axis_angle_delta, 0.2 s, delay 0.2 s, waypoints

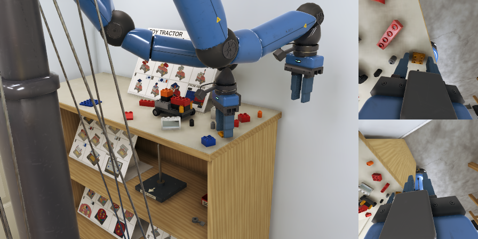R 534 -338 132, 0 0 -100, -26 -97 0, 24. L 416 -154 18, 0 0 -100, -53 -85 0, 47. Base. Camera -445 -738 458, 69 62 -36, 66 -75 -3

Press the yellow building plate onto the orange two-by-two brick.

right position: 0.0 0.0 0.1
left position: 0.0 0.0 -0.4; rotation: -0.36 -0.52 0.77 0.2; gripper: 0.7
base: 0.0 0.0 0.0
